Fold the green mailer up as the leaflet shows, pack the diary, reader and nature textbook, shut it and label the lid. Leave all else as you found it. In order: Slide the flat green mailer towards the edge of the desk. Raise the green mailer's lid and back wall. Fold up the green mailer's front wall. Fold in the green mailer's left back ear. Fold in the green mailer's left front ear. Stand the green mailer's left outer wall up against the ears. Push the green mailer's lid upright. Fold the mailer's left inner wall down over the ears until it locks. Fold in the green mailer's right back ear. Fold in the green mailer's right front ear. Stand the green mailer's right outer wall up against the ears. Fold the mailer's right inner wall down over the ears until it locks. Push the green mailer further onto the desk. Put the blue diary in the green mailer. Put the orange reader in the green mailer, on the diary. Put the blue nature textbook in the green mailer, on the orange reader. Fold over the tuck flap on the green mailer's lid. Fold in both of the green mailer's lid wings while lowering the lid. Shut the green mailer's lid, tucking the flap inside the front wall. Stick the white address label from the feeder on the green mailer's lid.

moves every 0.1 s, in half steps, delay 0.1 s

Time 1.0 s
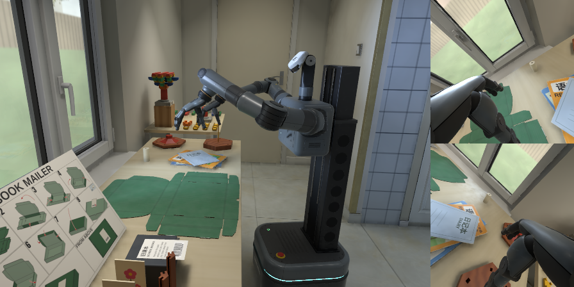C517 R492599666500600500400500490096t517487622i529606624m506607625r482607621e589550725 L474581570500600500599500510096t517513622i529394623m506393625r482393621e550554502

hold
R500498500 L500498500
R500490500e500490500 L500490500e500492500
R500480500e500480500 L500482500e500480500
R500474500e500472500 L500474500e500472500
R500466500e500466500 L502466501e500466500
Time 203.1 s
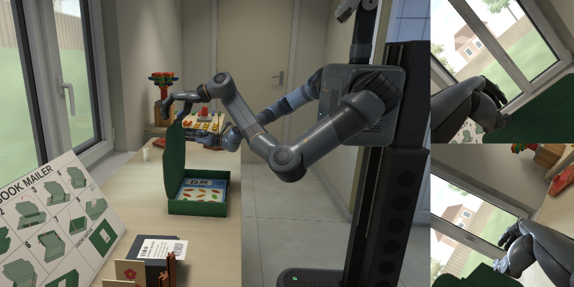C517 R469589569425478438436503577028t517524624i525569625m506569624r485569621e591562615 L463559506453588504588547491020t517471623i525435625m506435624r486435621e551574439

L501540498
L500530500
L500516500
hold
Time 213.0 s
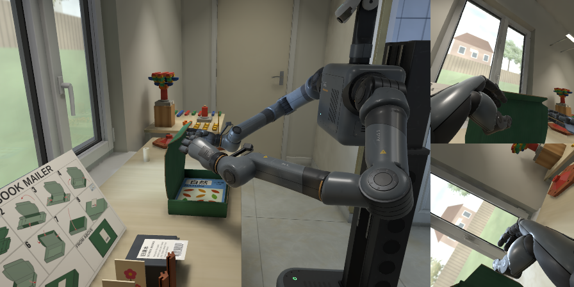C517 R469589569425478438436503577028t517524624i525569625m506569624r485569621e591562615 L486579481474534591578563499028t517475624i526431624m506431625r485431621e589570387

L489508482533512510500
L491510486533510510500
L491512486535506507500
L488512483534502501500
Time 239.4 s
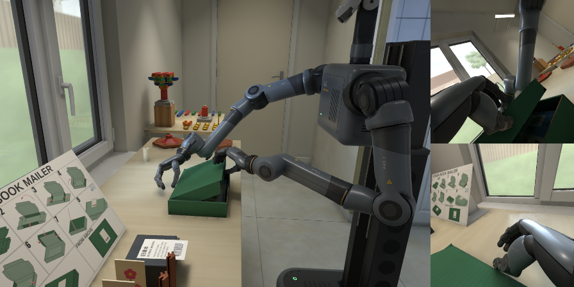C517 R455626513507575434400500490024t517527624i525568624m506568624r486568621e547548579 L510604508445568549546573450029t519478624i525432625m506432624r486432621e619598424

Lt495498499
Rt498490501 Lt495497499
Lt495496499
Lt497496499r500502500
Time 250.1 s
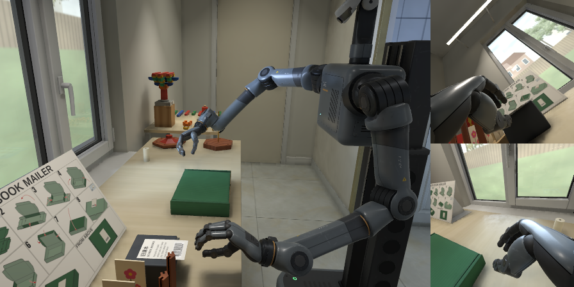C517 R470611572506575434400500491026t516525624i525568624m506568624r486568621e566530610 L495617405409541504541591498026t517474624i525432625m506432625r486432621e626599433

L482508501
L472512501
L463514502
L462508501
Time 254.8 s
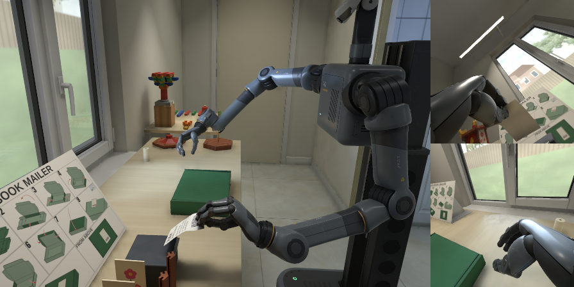C517 R470611572506575434400500491026t516525624i525568624m506568624r486568621e566530610 L494598409403524507524597499000t517460623i524448625m506447625r487450621e625600434

L496494585503520470500
L496494592501520468500
L496496598499518469500
L495496599496516469500
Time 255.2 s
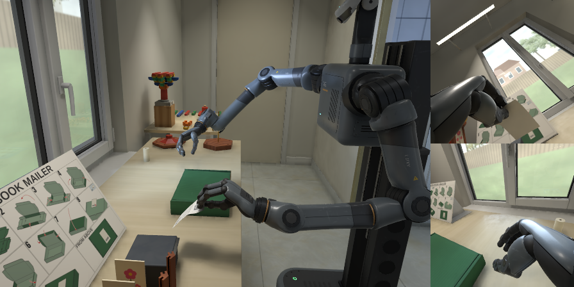C517 R470611572506575434400500491026t516525624i525568624m506568624r486568621e566530610 L494597429413544521545589496000t517460623i524448625m506447625r487450621e632596425

L495494599496512472500
L496494602495508474500
L496496602494506475500
L496496602493504480500
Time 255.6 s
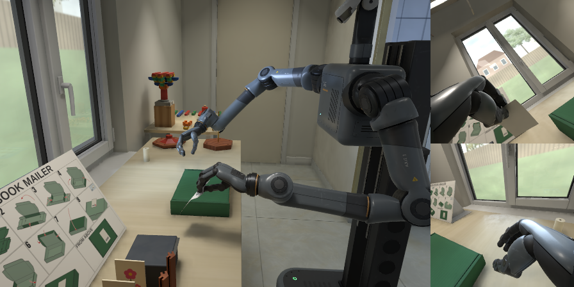C517 R470611572506575434400500491026t516525624i525568624m506568624r486568621e566530610 L494597452427563526562578488000t517460623i524448625m506447625r487450620e630594417

L496496602492500484500t503492498
L496496605492496487500
L497496603493494490500e464524568
L497498603493492492500e461518558
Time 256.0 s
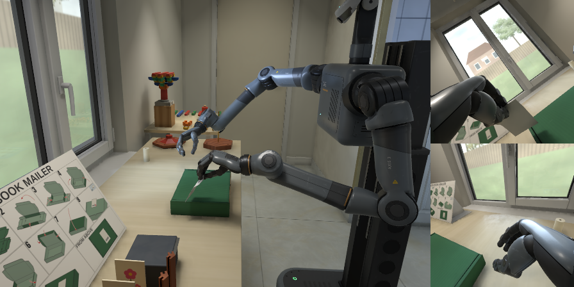C517 R470611572506575434400500491026t516525624i525568624m506568624r486568621e566529610 L493597474434572521571569485000t517460623i524448625m506447625r487450620e621598423

L497500603494490498500e455512549
L497498603496488502500e450508543
L499498604496486505500e442504537
L498500602498486509500e435500529
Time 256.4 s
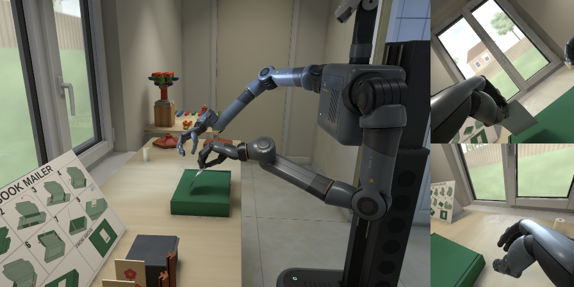C517 R470611572506575434400500491026t516525624i525568624m506568624r486568621e566529610 L492596497434574512573567489000t517460623i524448625m506447625r487450620e612601435

L500500586500488510500e434496518
L500500563501490508500e440494510
L499500532e465496503
Le490498500
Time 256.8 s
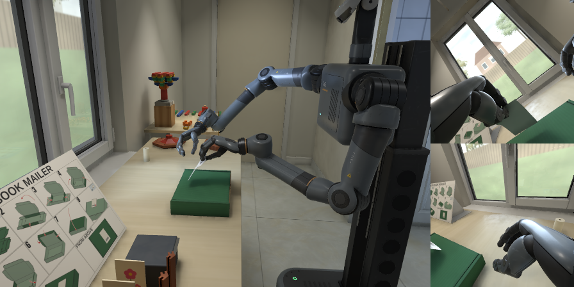C517 R470611572506575434400500491026t516525624i525568624m506568624r486568621e566530610 L492596513428569505569572495000t517460623i524448625m506447625r487450620e598600440

L503498500
hold
L500502500
L500508500500498500500e494498495
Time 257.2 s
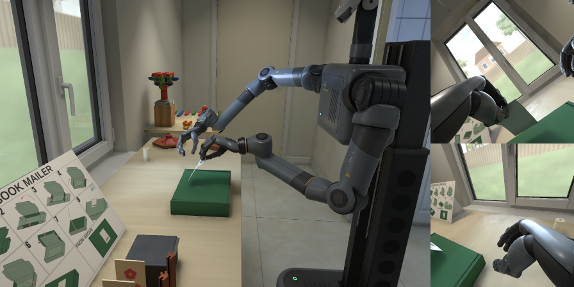C517 R470611572506575434400500491026t516525624i525568624m506568624r486568621e566529610 L492596514428570505569572495000t517460623i524448625m506447625r487450620e597600440

L501514498e488498489
L504522498503496500500e485496484
L506528499503494500500e480494480
L510528500503496500500e480494480
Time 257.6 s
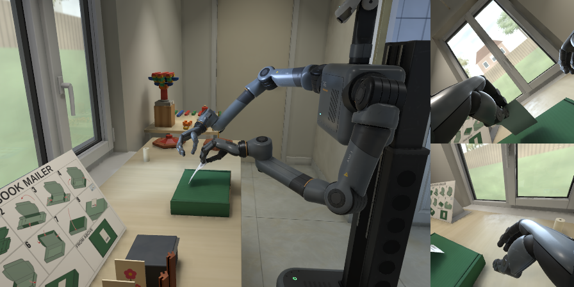C517 R470611572506575434400500491026t516525624i525568624m506568624r486568621e566530610 L493600513428570504570572498000t517460623i524448625m506447625r487450620e594600438

L516526499e496498485
L521524498500498500500e510502490
L524522498
L522524497
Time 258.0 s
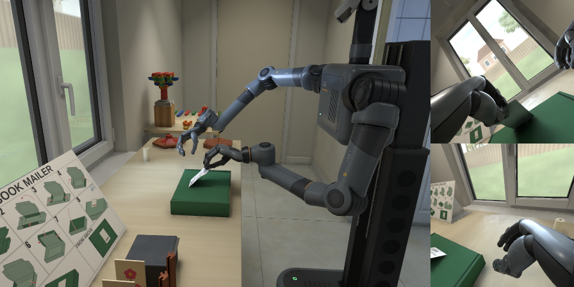C517 R470611572506575434400500491026t516525624i525568624m506568624r486568621e566530610 L496606513428569504570572500000t517460623i524448625m506447625r487450620e593599435

L520528497e524504498
L516530499e523504500
L513530500
L510530500
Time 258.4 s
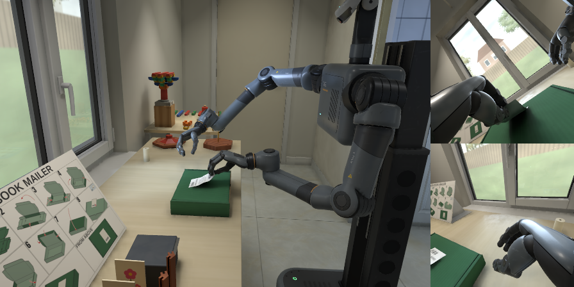C517 R470611572506575434400500491026t516525624i525568624m506568624r486568621e566530610 L501613513428569503569572500000t517460623i524448625m506447625r487450620e598600434

L508532499t501492497i500506498
L506528499
L503520500
L501510498
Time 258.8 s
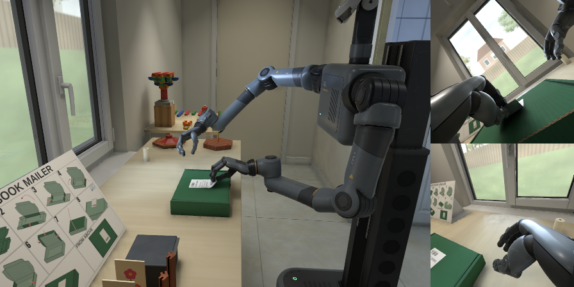C517 R470611572506575434400500491026t516525624i525568624m506568624r486568621e566530610 L502618513428569503570572500000t517460623i524448625m506447625r487450621e598600433

hold
hold
hold
L496502499500500490500t501496499i500503499m500501500
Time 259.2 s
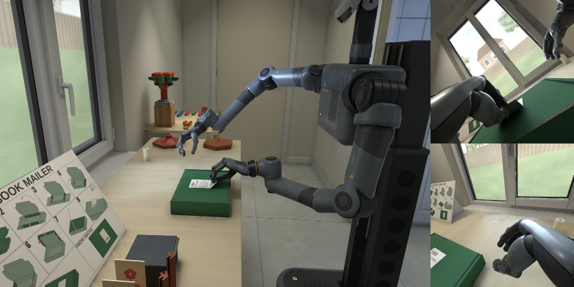C517 R470611572506575434400500491026t516525624i525568624m506568624r486568621e566530610 L502619513428569504569572500000t517460623i524448625m506446625r487449621e598600433

L493500500500502480500t500501500i500501500m500501500
L488498499499502472500i500499500m500499500r500499500e486498505
L486500499497500465500t500502500i500498500m500498500r500498500e471496505
L486500499496500462500t500502500i500497500m500497500r500497500e460494507
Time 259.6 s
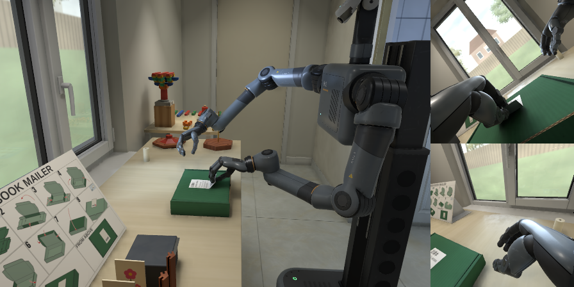C517 R470611572506575434400500491026t516525624i525568624m506568624r486568621e566530610 L501619513440580504580560498000t517461623i524447625m506446625r487448621e598600434

L487500500497502460500t500504500i500497500m500496500r500498500e458492509
L487500500497502460500t499511501i501489500m500491500r499489500e450486507
L489502502497502460500t499520501i501485500m500487500r499485500e448484509
L489502502497502460500t499521501r499488500e442480507
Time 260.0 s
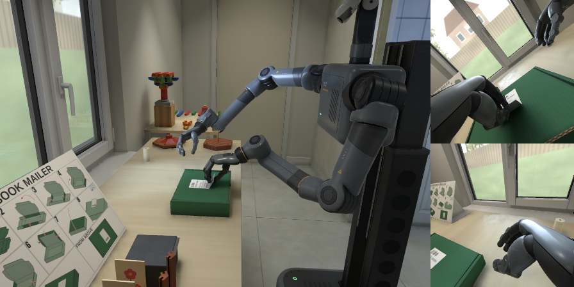C517 R470611572506575434400500491026t516525624i525568624m506568624r486568621e566529610 L500619513467594502594534496010t517466623i525440625m506439625r486441621e588598436

L489502502496502462500t500517500i501494500r499493500e443480509
L489498502498502463500t500510499e441474508
L492498501499502462500i500500499e444472511
L490500500499502462500t500502500e443468509
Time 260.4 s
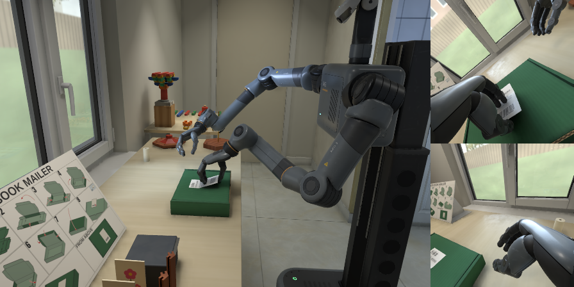C517 R470611572506575434400500491026t516525624i525568624m506568624r486568621e566530610 L498620513495600500600505494037t517484623i525431625m506431625r485431621e576593438

L492502501497502465500t499499500i500504499m500502499r500502500e449470511
L494506498498502473500t500484498i499509498m500505498r501507500
L496512495499500482500t502470494i499516496m500508497
L501512496t503462488i498519493m500510496
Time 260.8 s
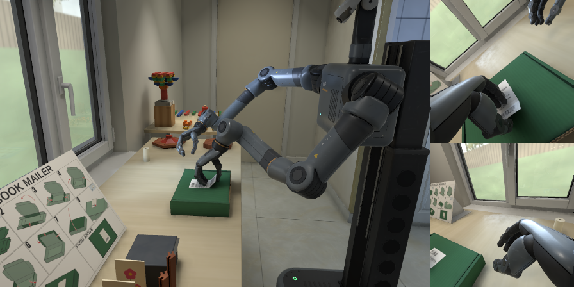C517 R470611572506575434400500491026t516525624i525568624m506568624r486568621e566530610 L497621513519598498598481493026t517478622i525437623m506434624r486435621e566588440

L501516496t502472492i499511496m500506498r500502500
L500520497t499513505i501484504m500492503r499494500
L502520497500500497500t498522507i502483504m500490504
L502520497t498526508i502482504
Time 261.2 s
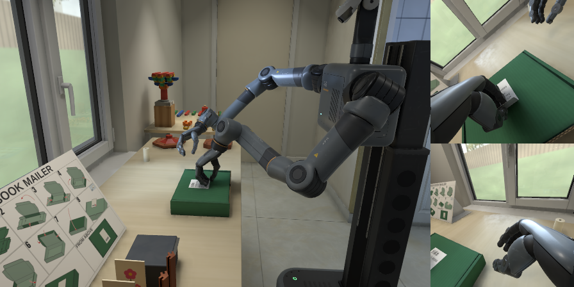C517 R470611572506575434400500491026t516525624i525568624m506568624r486568621e566529610 L498620513520598499598480493008t518462619i525439623m506436623r486435621e566587441

Lt498519504i501494501
L500500500500500500500m500497501
L500500500t499508500i501492502m500496501
Lt499506499i501491502m500496501
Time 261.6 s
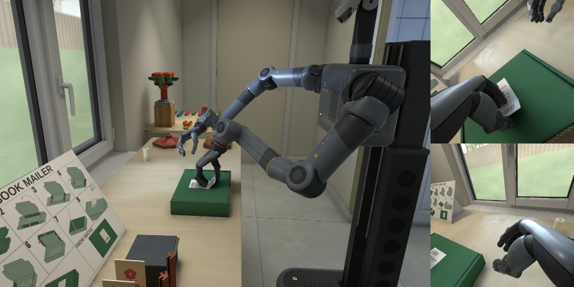C517 R470611572506575434400500491026t516525624i525568624m506568624r486568621e566530610 L497621513520598499598480493032t517481626i525434624m506433624r485431621e566588441

Lt499503499
Lt499499499i501491502m500497501
Lt500492499m500499500
Lt501492499m500501500
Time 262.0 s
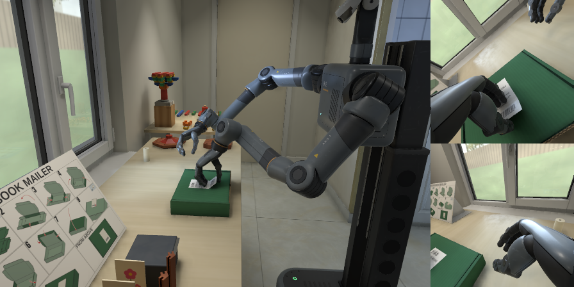C517 R470611572506575434400500491026t516525624i525568624m506568624r486568621e566529610 L498621513520598499598480493036t516483624i526431625m506430625r485431621e566587441

L500502500t501494499
L500500500
hold
hold
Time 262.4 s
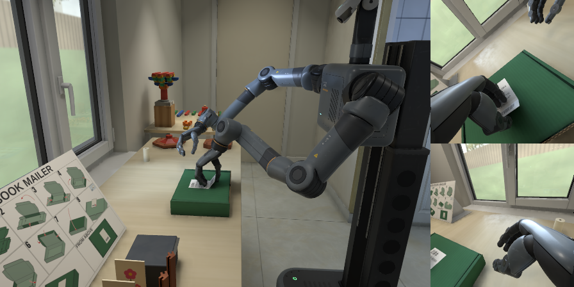C517 R470611572506575434400500491026t516525624i525568624m506568624r486568621e566530610 L498620513520598499598479493030t517476623i526429625m506431625r485431621e566587441

hold
L500500500i500497500
hold
Li500499500
hold
Lt500503500i500498500m500497500r500497500
L501508498t500508500i501492500m500492500r499492500
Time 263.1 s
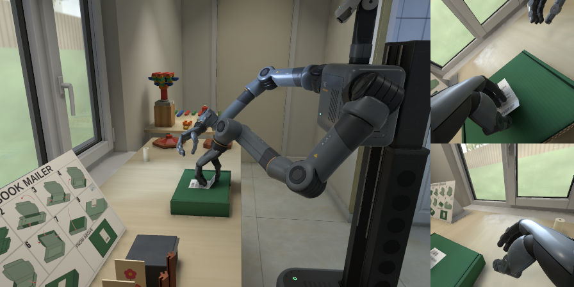C517 R470611572506575434400500491026t516525624i525568624m506568624r486568621e566530610 L498620513520598499598479493030t517476623i526427625m506431625r485431621e566587441

L501518496i501491500
L501518496498500499500
L501518496i501490500
Li501490500m500497500
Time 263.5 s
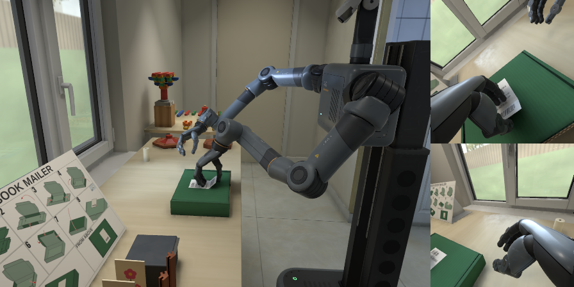C517 R470611572506575434400500491026t516525624i525568624m506568624r486568621e566529610 L498621513519598499598481493041t517483623i526427624m506425624r485424621e566588441

Li501489501
L501516496m500496501
L504516495i501488501
L504516495i501488501m500496501
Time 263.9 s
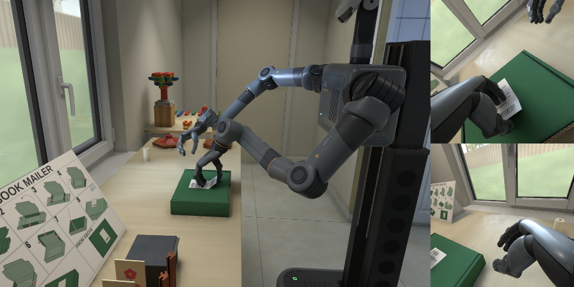C517 R470611572506575434400500491026t516525624i525568624m506568624r486568621e566530610 L498621513519598499598481493042t517484623i526426624m506424624r485423621e567588440

L502516497i501488501m500497501
L502516497
L504516495i501488502m500497502
L504516495m500498502
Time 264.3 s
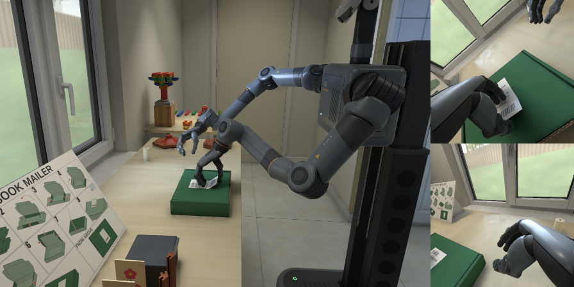C517 R470611572506575434400500491026t516525624i525568624m506568624r486568621e566530610 L499621513519598499598481493044t517484623i526424624m506422624r485423621e567588440

L504516495
L504518495
Lm500501500
L502520497i501491500
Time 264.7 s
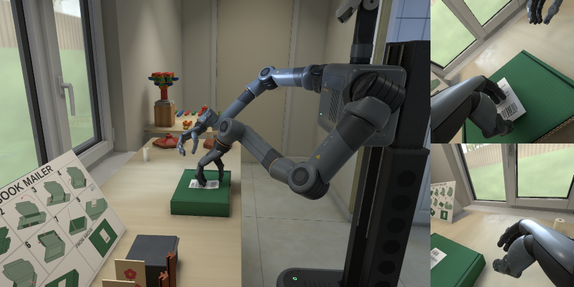C517 R470611572506575434400500491026t516525624i525568624m506568624r486568621e566530610 L499620512518598499598482493046t517484623i526422625m506420625r485423621e567588440

Lm500502500
Li501492500
hold
Li501493500m500501499
L508518496
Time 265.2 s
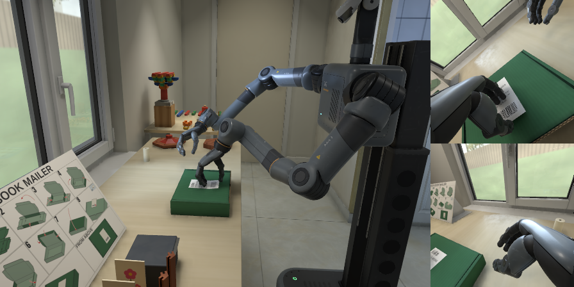C517 R470611572506575434400500491026t516525624i525568624m506568624r486568621e566530610 L500620512518598499598482493046t517484623i526421625m506422625r485423621e567588440

L518518496i501494500
L529518495
L541520496i500500501
L546520495i499507501
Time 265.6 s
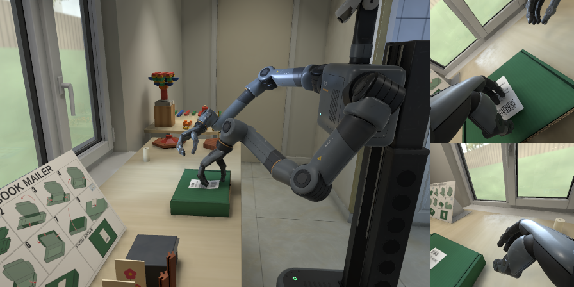C517 R470611572506575434400500491026t516525624i525568624m506568624r486568621e566530610 L502620512518598499598482493050t517484623i527412624m506423624r485423621e569590439

L546520495i499512501
L534520495i498516500
L518520496i498517500
L491518498i498517499
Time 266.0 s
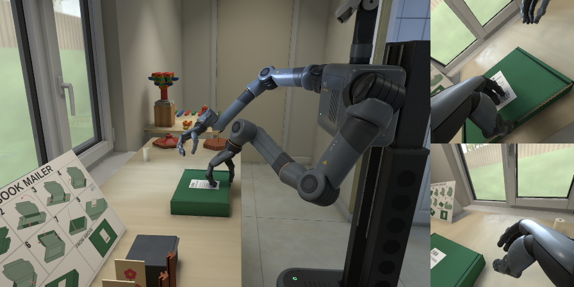C517 R470611572506575434400500491026t516525624i525568624m506568624r486568621e566530610 L510620512517599500598483493048t517484623i527415625m506423624r485423621e574592437

L467516500i499513499
L453514499i499509499
L446512499i500501501
L442510501i500496502m500494502r500499500e457472507
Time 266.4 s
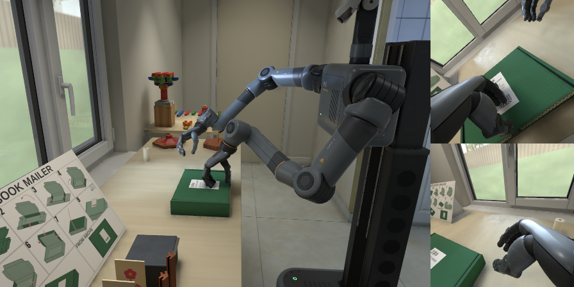C517 R470611572506575434400500491026t516525624i525568624m506568624r486568621e566530610 L504621512519598499598480493037t517484623i525433623m506427623r485424621e570590439

L442508501i501492502m500493503e451464498
L442510501i501489502m500492503r500498500e459468504
L446510502i501487502m500491503r500499500
L462512501i501485502m500490503
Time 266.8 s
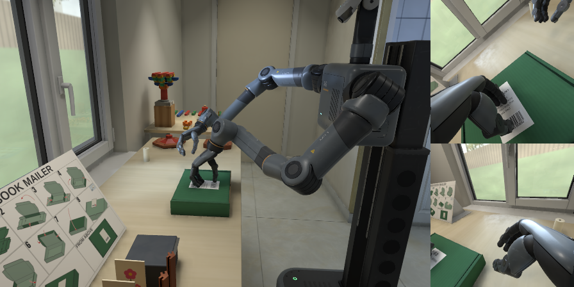C517 R470611572506575434400500491026t516525624i525568624m506568624r486568621e566529610 L492621513520598498598480493036t517484623i525434623m506428623r485423621e561584441

L478512499i501484502m500489503
L490514497i502484501m500489503
Li501484501m500489503
Li501484501
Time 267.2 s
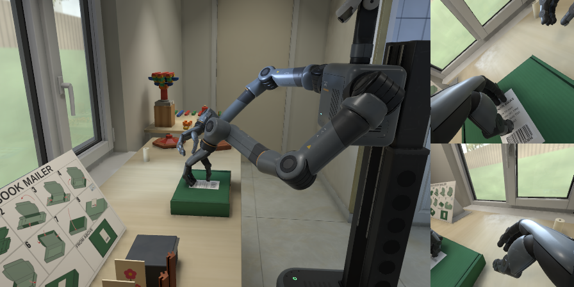C517 R470611572506575434400500491026t516525624i525568624m506568624r486568621e566529610 L487620513520598498598480493040t517484623i526429624m506425624r485422621e558581443

Li501485501m500489502
Rt500498500i500502500m500502500r500503500 Lt500501500i501485501m500488502
R496498499t500493500i501508500m500508500r499508500 L496508495t500506500i502479499m500482501r499494500
R496492499t500487500i501513500m500513500r499513500 L496496495t500512500i503472498m500476500r499488500
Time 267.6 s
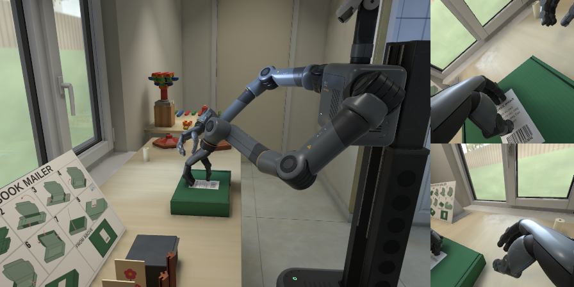C517 R471611572506575434400500491027t516525624i525568624m506568624r486568621e566529610 L487620513519598499598481493044t517484623i526424625m506423625r485422621e558581442

R497484500t500483500i502517500m500517500r499516500 L498472493t500516500i503470495m500472497r499484500
R500478500t500485500i501514500m500514500r499514500 L503446490500502497500t500516500i501485498m500472496r499485500
R502472501 L511440463500508503500i500502501m500495499
R502472501 L517452428501514508500i499510503m500508501
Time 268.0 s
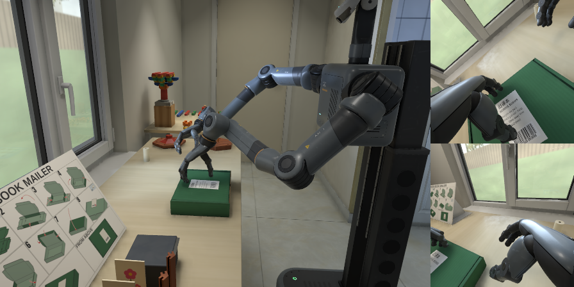C517 R470608572506575434400501492060t516509624i527585625m506586625r484585621e567527611 L487614512521598498598479493091t517499624i529391621m506392623r483407621e557580442

R501474498 L519466402503518510500i499510502m500513502e532512404
R500472497 L518474393503520510500e543506397
R500472500 L518476390503520510500e552502401
R500474500 L518476393502520511500e557496405
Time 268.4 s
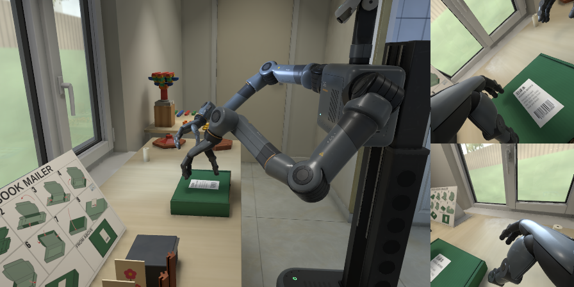C517 R470602572506575434400500492068t516504624i527588625m506589624r484589621e568523612 L491605493513599498597487480087t517505623i528402624m506401624r483402621e564582423

R502480501 L519476392503520512500
R500482500 L518476393504520511500
L514480408501516508500
R500496500 L512484428501512506500
